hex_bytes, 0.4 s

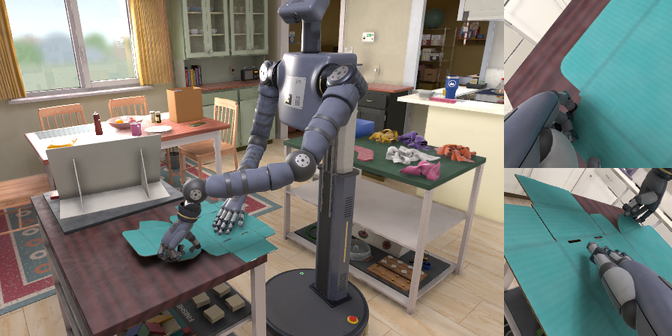R -76 680 1193, -7 99 -16, -38 -17 -91, 32, tips 56 104 74, 27 145 96, 4 157 98, -18 147 95, -39 121 88. L -221 622 934, 24 97 10, 90 -26 36, 31, tips 16 -16 107, 16 -79 108, 6 -44 74, -10 -40 66, -21 -39 60. Base. Camera 1468, -1 34 94, 100 2 0

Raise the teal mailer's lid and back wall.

800800800800800800D428008008008008077DD8037ED8117FB7EE816800800800815971617A417D18D6AF6800800800800800800800800800800800800800800800800800800
